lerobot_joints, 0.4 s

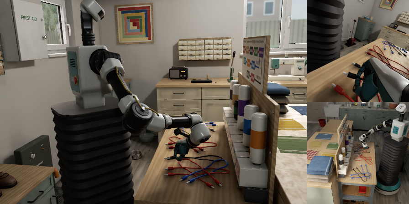R joints -12 53 94 99 -81 -66, 255 -360 32, -30 20 -93, 38 92 8, 0, tips 18 36 105, 19 52 108, 7 45 62, -10 42 56, -22 41 51. Torso joints 425. Base. Camera -472 -1286 593, 53 82 -22, 83 -55 -4
{"j1.pos": -12.5, "j2.pos": 53.3, "j3.pos": 94.1, "j4.pos": 98.7, "j5.pos": -81.1, "j6.pos": -66.1, "grip.pos": 0, "thumb_x.pos": 18.0, "thumb_y.pos": 36.1, "thumb_z.pos": 105.3, "index_x.pos": 19.0, "index_y.pos": 52.1, "index_z.pos": 108.4, "middle_x.pos": 6.7, "middle_y.pos": 45.1, "middle_z.pos": 62.4, "ring_x.pos": -10.2, "ring_y.pos": 41.8, "ring_z.pos": 56.4, "little_x.pos": -21.8, "little_y.pos": 41.5, "little_z.pos": 51.0, "t1.pos": 425.0, "forward.pos": 0.0, "left.pos": 0.0, "turn_left.pos": 0.0}

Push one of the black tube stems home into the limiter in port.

{"j1.pos": -15.4, "j2.pos": 61.5, "j3.pos": 102.5, "j4.pos": 93.5, "j5.pos": -74.8, "j6.pos": -34.6, "grip.pos": 0, "thumb_x.pos": 19.0, "thumb_y.pos": 50.2, "thumb_z.pos": 98.3, "index_x.pos": 22.1, "index_y.pos": 37.1, "index_z.pos": 97.4, "middle_x.pos": 6.8, "middle_y.pos": 45.2, "middle_z.pos": 62.3, "ring_x.pos": -10.3, "ring_y.pos": 43.6, "ring_z.pos": 55.6, "little_x.pos": -21.1, "little_y.pos": 40.7, "little_z.pos": 51.4, "t1.pos": 425.0, "forward.pos": 0.0, "left.pos": 0.0, "turn_left.pos": 0.0}
